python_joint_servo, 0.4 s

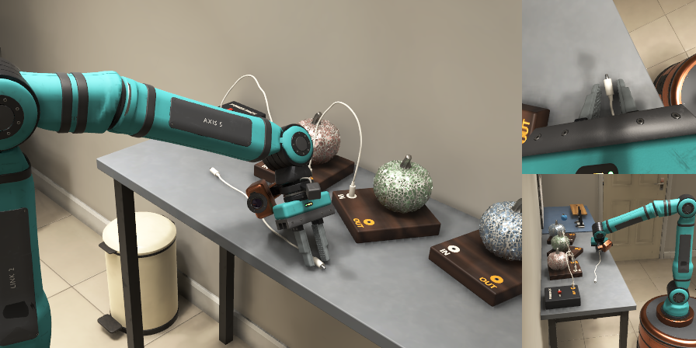R joints 20 -2 116 -36 67 -80, 535 -306 866, -15 -53 -84, -96 27 0, 28. Camera -341 -902 1624, 67 57 -48, 66 -75 3
arm.servo_j([0.356, -0.043, 2.032, -0.629, 1.178, -1.400])
arm.gripper.move(0.028)

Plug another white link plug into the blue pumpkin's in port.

arm.servo_j([0.356, -0.042, 2.033, -0.629, 1.177, -1.400])
arm.gripper.move(0.000)
